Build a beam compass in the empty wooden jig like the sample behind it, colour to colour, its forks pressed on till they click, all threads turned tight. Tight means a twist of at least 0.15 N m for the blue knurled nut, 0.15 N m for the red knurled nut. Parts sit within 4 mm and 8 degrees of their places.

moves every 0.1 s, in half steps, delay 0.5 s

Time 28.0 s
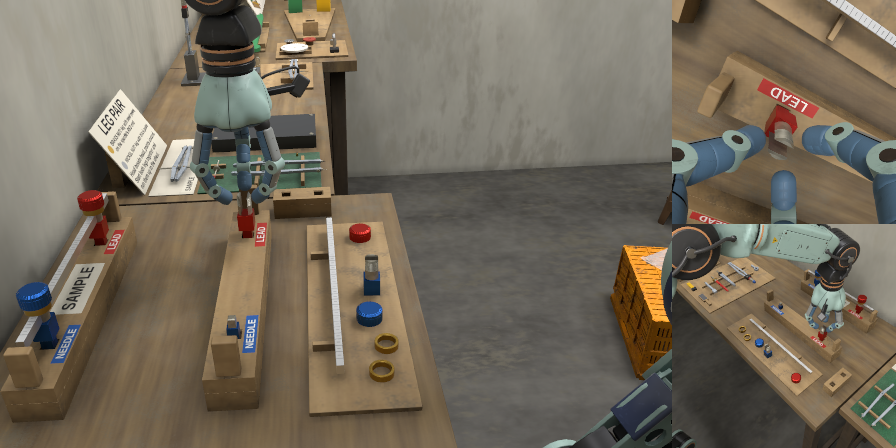C531 R472593429500600497504497400029t500477647i519511646m480511646e553504417

R610514446502470500500
R606520449502470500500
R593526455502470498500
R562532469502476498500
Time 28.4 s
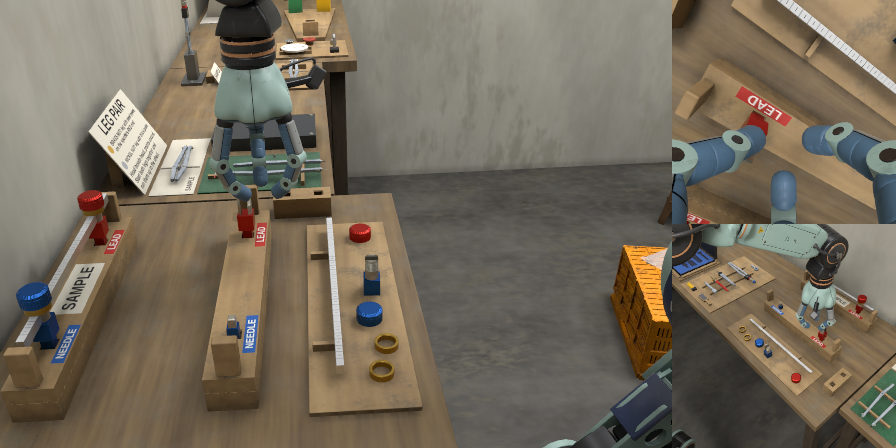C531 R480592424500600497516498401029t500477647i519511646m480511646e558497415

R538534483502484498500
R517528492
R506520497
R500510500
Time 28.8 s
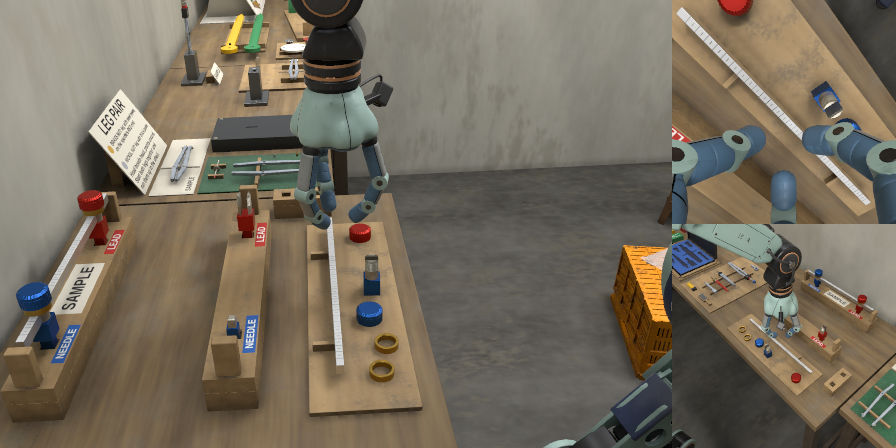C531 R503595413499600499538500408029t500477647i519511646m480511646e573483408

hold
hold
R500518502
R502534502
